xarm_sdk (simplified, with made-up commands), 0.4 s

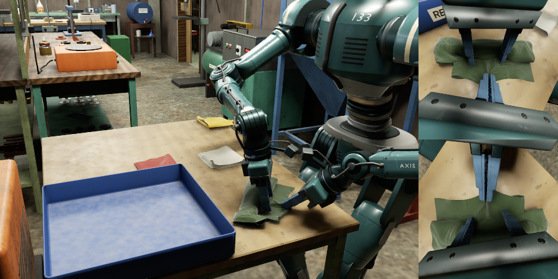R 368 73 18, -19 15 -97, 63 78 -1, 62. L 332 113 18, 37 -61 -70, -86 -51 -1, 3. Base. Camera 891 757 518, -43 -83 -37, -89 45 2
right.set_servo_cartesian([367.8, 73.0, 18.4, -179.7, -14.0, 141.2])
right.set_gripper_position(482)
left.set_servo_cartesian([331.9, 112.7, 18.4, -179.4, -45.5, -59.5])
left.set_gripper_position(21)
base.move(0.0, 0.0, 0.0)

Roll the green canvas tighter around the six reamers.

right.set_servo_cartesian([371.6, 69.8, 18.4, -179.7, -13.6, 141.1])
left.set_servo_cartesian([331.8, 113.2, 18.1, -179.4, -45.3, -59.5])
left.set_gripper_position(36)
